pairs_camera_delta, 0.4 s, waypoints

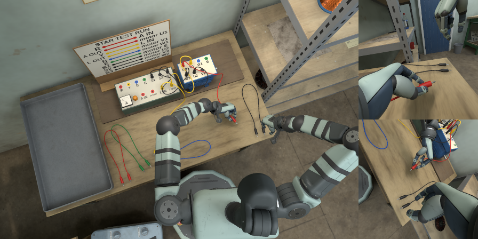R 415 48 1322, 19 50 85, -54 -67 51, 17, tips 12 19 104, 13 60 105, 6 36 62, -8 34 55. L 270 -8 1417, 42 64 65, -76 63 -12, 2, tips 13 -28 105, 13 -48 106, 5 -37 53, -8 -35 48. Base. Camera 2268, 0 -24 -97

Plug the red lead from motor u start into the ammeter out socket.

R: position x=+0 y=+0 z=+0 rotation rx=+0.1 ry=+0.0 rz=+0.0 grip=-1 thumb thumb_x=+0 thumb_y=+0 thumb_z=+0 middle middle_x=+0 middle_y=+0 middle_z=+0 ring ring_x=+0 ring_y=+0 ring_z=+0 | L: position x=-30 y=-29 z=-85 rotation rx=+10.8 ry=-7.0 rz=+3.5 grip=-2 thumb thumb_x=+2 thumb_y=-19 thumb_z=-7 index index_x=+3 index_y=+19 index_z=-8 middle middle_x=+0 middle_y=-1 middle_z=-1 ring ring_x=+0 ring_y=+0 ring_z=-1 | base forward=+0 left=+0 turn_left=+0.0
